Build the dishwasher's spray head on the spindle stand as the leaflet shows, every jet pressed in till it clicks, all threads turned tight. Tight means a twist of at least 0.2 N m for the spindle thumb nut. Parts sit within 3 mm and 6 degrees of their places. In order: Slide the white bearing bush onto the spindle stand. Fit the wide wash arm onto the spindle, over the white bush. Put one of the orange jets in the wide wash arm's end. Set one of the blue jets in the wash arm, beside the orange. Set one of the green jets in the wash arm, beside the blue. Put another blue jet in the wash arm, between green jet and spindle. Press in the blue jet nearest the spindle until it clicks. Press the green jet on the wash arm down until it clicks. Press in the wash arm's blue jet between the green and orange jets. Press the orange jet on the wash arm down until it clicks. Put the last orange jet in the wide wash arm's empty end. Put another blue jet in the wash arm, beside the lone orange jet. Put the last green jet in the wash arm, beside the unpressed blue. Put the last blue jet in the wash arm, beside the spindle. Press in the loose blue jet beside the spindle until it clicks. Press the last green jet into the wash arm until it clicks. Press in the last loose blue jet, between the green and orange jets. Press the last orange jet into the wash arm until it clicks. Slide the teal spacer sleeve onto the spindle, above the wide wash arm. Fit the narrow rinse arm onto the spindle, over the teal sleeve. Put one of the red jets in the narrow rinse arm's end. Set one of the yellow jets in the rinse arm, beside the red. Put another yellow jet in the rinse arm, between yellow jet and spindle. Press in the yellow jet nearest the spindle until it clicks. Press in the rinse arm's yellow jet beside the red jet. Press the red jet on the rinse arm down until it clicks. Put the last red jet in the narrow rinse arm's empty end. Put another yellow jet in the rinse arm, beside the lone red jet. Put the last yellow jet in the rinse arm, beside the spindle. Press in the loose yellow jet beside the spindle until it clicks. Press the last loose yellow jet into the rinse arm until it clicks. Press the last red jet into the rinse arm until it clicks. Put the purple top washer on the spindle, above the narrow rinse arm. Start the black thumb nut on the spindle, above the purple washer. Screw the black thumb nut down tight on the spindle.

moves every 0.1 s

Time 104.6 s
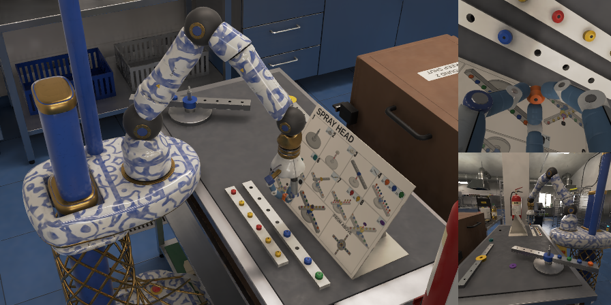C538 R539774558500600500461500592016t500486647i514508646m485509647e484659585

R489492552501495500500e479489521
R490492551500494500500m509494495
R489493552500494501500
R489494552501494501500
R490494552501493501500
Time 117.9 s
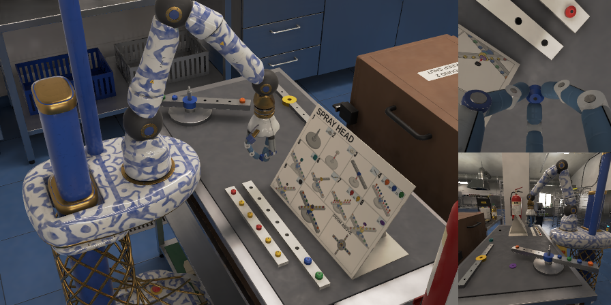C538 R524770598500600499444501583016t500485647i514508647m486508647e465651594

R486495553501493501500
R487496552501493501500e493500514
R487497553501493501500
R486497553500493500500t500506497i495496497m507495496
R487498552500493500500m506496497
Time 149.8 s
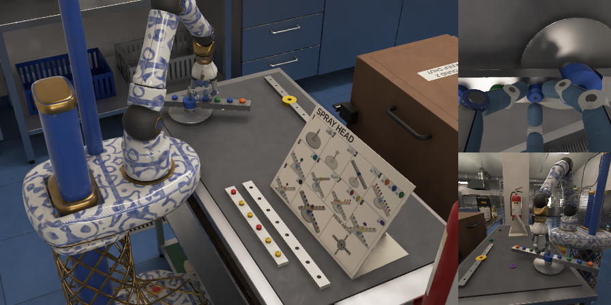C538 R478779692499600505419496559020t500483647i516509647m484510646e457663631

Rt500493500i505503500m495502501
Rt500495500m497501501
hold
R500499500
R500493500
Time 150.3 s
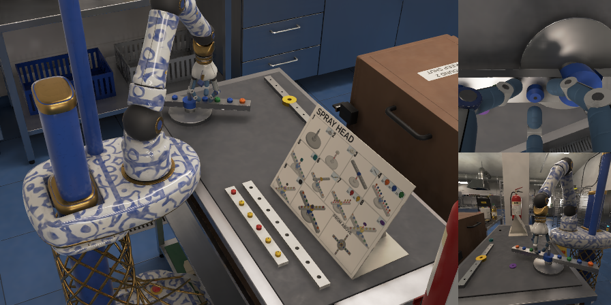C538 R478779692499600505419496559032t500476647i521512647m480512647e457663631

R500485500
R500477499e493492491
R500474499
R500482500
hold
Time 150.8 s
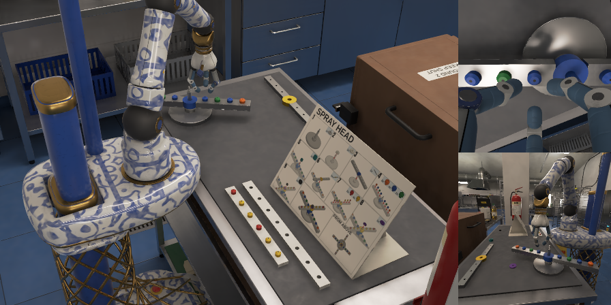C538 R478769692499600505419496559032t500476647i521512647m480512647e455659626

hold
hold
Rt500503500i497498500m503498500
Rt500506500i495497500m505497500
hold
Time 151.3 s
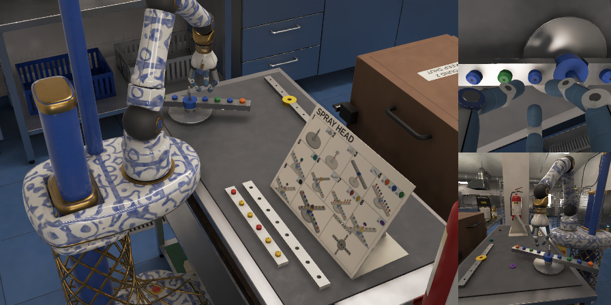C538 R478769692499600505419496559024t500480647i518510647m483510647e455659626

Rt500506500i495497500m505497500
Rt500505500i495497500m505497500
Rt500505500i495497500m505497500
Rt500505500i494497500m505497500
Rt500505500i494497500m505497500
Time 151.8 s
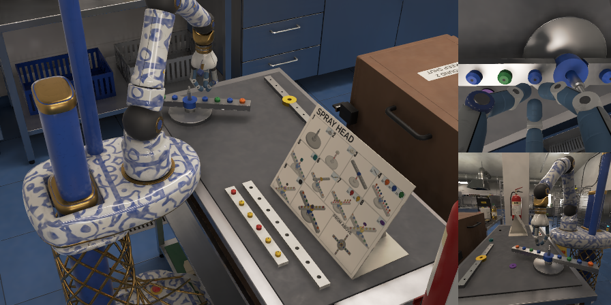C538 R478769692499600505419496559008t500488647i511506647m490506647e455659626

Rt500505500i494497500m505497500
Rt500506499i494496499m505497499
R500501500t500506499m505497499
R499511500t500503498i495497497m505497497
R498520500t500504498i493496496m506496497
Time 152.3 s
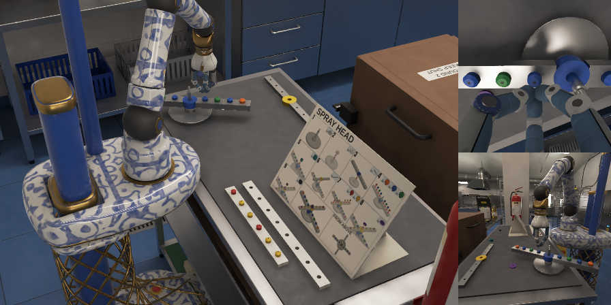C538 R478772692499600505419496559000t500492647i506504647m493504647e455660627

R499521500t500504498m506496497
R500516500500499500500m506497497
R501512500
R501510500500500500500
R501509499
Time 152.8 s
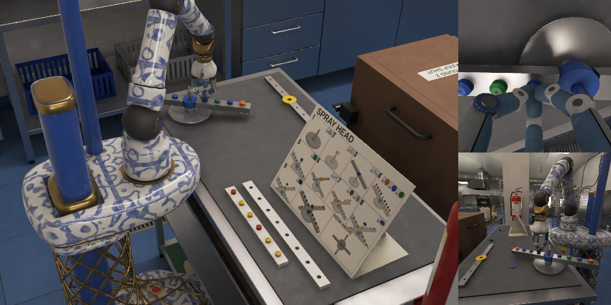C538 R478778692499600505419496559000t500492647i506503647m493503647e457662631

R501508499
hold
hold
R502496499
R505486499
R519485498
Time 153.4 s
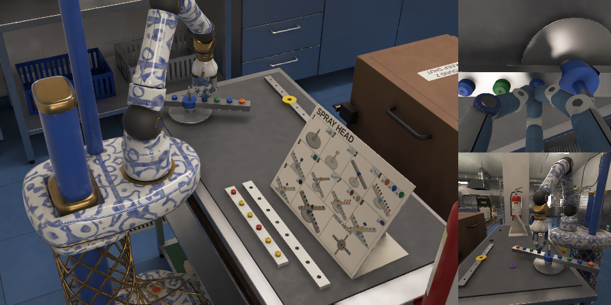C538 R479775692498600505419496559000t500492647i506504647m493504647e457661629

R531494496
R527506498
R514514499
R505516499
R503514499
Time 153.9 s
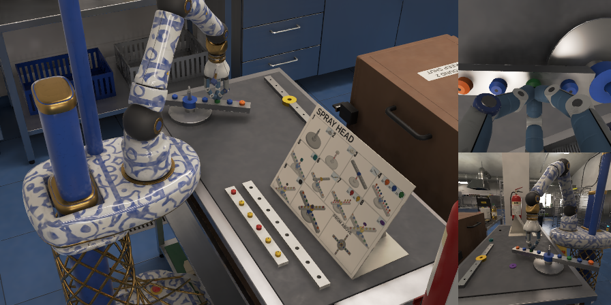C538 R489778691498600505419496559000t500492647i506504647m493503647e462664631

R501509500
R501508500i495496498
Rm506497497
hold
R501506499i496497498
R500497499t500503498
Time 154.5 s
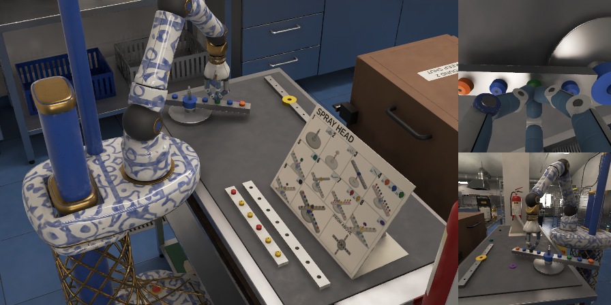C538 R489778691498600505419496559000t500492647i505504646m493504647e462664631

R502488499
R512485498
R522489497m505497497
R526499497e508505503
R522507498
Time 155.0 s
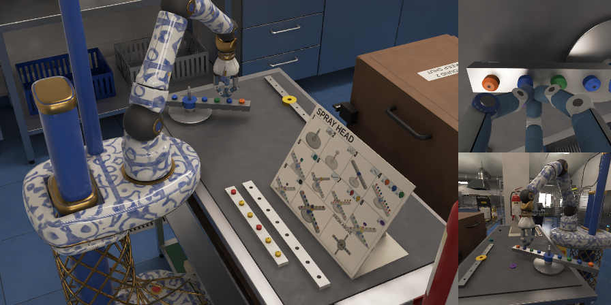C538 R498775690498600505419496559000t500492647i506503647m493503647e464664629

R513511499
R505513500
R502513500
R501512500
R501509499
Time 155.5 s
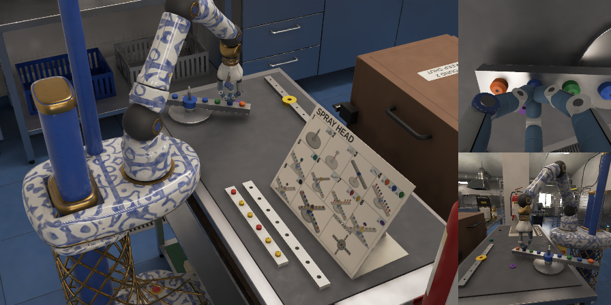C538 R500779690498600505419496559000t500492647i505503646m493503647e467667632

hold
hold
R501508500
hold
R501509499i497498499
Rt500503498m505498497
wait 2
R500496500
R501486499
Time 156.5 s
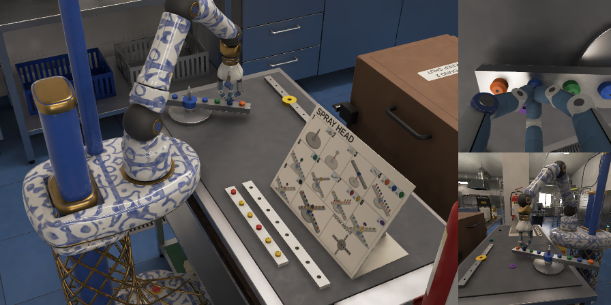C538 R501778690498600505419496559000t500492646i506504646m493503646e467666632

R511483499
R522486497
R526497497
R523507498
R514513499
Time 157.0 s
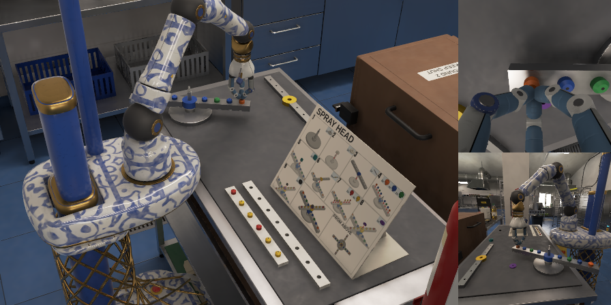C538 R511776688498600505419496559000t500492646i506504646m493503646e471667630

R505514500
R501514499
R501513499
R501509499
hold
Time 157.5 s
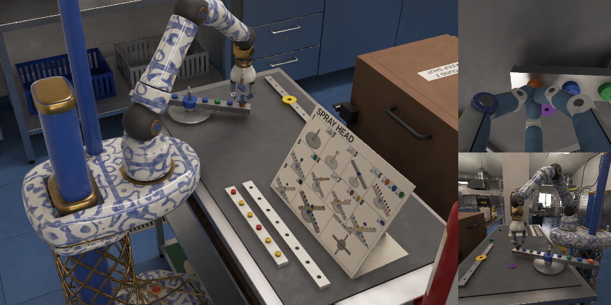C538 R511781688498600505419496559000t500492646i504504645m492503646e473670632

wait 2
R501508500i498498499m505497498
R501509500
Rm504498498
Rt500504498i496497499m507497497
Rt500506498i494496498m508496496
Rm509496496
R501506499
